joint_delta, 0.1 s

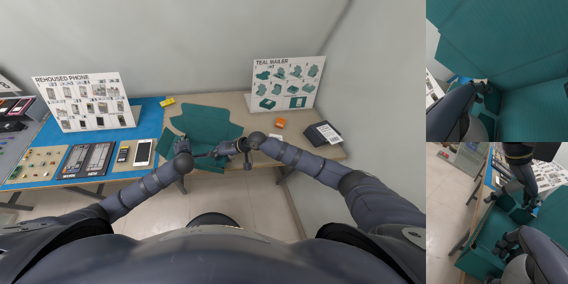R joints 37 37 -67 102 65 -48 -28, 428 -42 869, 2 6 -100, 21 98 6, 35, tips 15 23 124, 21 72 125, 4 74 125, -12 71 122, -28 72 109. L joints 13 27 -52 116 -16 -87 71, 449 126 881, 14 4 -99, -95 -28 -14, 96, tips 15 27 114, 21 -119 116, 3 -126 114, -12 -114 117, -29 -111 97. Torso joints 810. Base. Head 1 57. Camera 118 1 1508, 54 1 -84, 2 -100 0

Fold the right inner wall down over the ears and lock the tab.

R502491494482495493498490t500507499i500496500m500497500r500498499l500499500 L502499504494514501497500t500499501i500500500m500506503r500500500l500500500 B500500500 E499500
